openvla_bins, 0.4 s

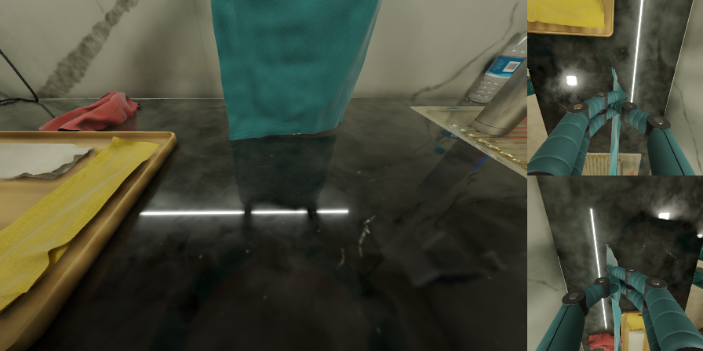R 163 -293 214, 0 74 68, 1 68 -74, 0, tips 0 -5 146, 12 3 146, -12 5 148. L -54 -291 215, 1 74 67, 1 -67 74, 0, tips 0 6 145, 12 -1 147, -12 -2 148. Base. Head 0 42. Camera 1053, 0 -74 -67

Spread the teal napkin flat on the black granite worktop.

128 128 128 128 128 128 0 128 128 128 128 128 128 128 128 128 128 128 129 128 128 128 0 128 128 128 128 128 128 128 128 128 128 128 128 128 128
